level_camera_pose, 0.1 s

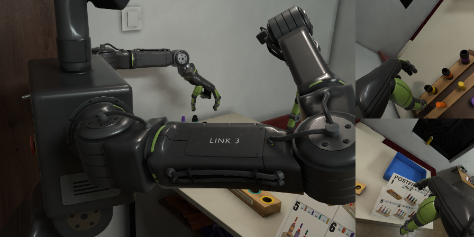R 291 283 732, 0 100 0, 93 0 37, 96, tips 15 -12 123, 24 105 124, 6 106 125, -10 40 66, -21 39 59. L 115 489 1407, 1 100 0, -98 1 -22, 72, tips 15 -3 125, 24 -88 125, 6 -91 125, -10 -40 67, -21 -39 59. Base. Camera 1405, 1 36 93, 100 -2 0
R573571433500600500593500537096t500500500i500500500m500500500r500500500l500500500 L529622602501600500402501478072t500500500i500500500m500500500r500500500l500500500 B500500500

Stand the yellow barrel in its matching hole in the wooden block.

Rm499500500 L529628602501600500400501492050t500488500i500512500m500512500
